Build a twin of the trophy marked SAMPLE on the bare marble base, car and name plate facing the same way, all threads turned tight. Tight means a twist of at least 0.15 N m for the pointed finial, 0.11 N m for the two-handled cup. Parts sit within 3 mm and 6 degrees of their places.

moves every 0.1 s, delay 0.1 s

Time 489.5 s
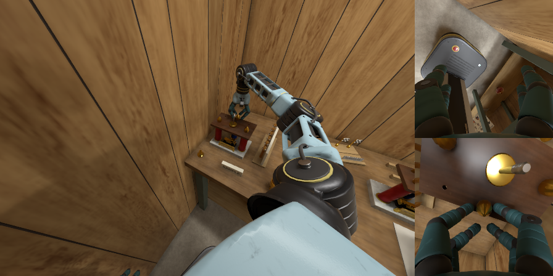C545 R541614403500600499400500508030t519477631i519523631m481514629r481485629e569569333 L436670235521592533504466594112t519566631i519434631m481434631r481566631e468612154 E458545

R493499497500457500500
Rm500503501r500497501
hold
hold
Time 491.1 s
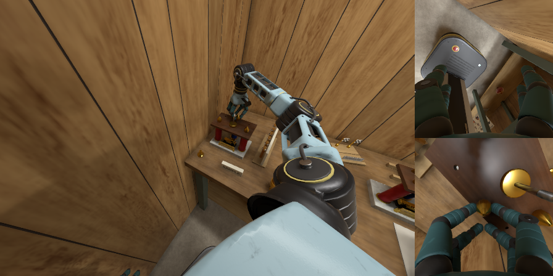C545 R539614403500600500404500471018t519483631i519518630m481506627r481494627e568569333 L436670235520592533504466594112t519566631i519434631m481434631r481566631e468612154 E458545

R510499498500562500500i500479491
R511498496500569500500
R510498494500567500500
R506498494500549500500
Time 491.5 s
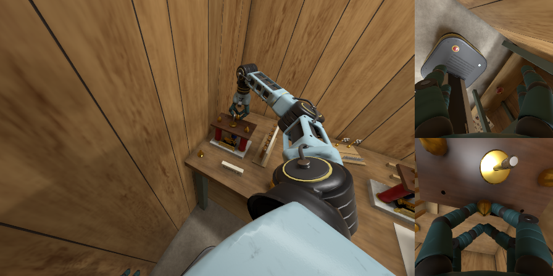C545 R542614403500600500408500540018t519484630i519518630m481506627r481494627e570569332 L436670235521592533504466594112t519566631i519434631m481434631r481566631e468612154 E458545

R503498496
hold
hold
hold
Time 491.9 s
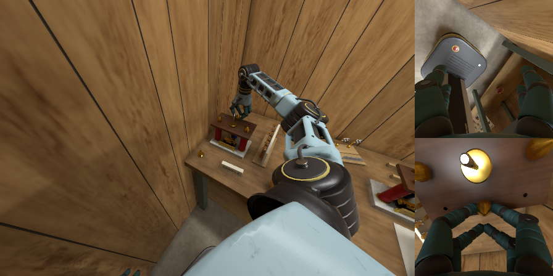C545 R543614402500600500426500567018t519484630i519518630m481506627r481494627e572569331 L436670235521592533504466594112t519566631i519434631m481434631r481566631e468612154 E458545

R499498499500493500500t500511496i500483494m500492496r500508496
R498498500500484500500t500504499i500494498m500497499r500503499
R495498502500468500500t500499500i500501500m500501500r500499500
R492499502500453500500t500497500i500503500m500503500r500497500
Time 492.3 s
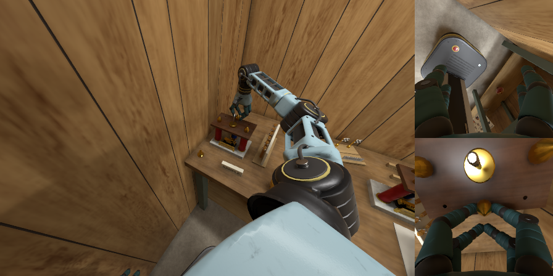C545 R543614402500600500419500559019t519483631i519518631m481506627r481494627e571569331 L436670235520592533504466594112t519566631i519434631m481434631r481566631e468612154 E458545

R491499502500443500500t500495500i500505500m500505500r500495500
R490499500500438500500t500494500i500506500m500511502r500489502
R490499499501437500500i500503500m500512503r500488503
R491499497501441500500t500498500m500511503r500489503
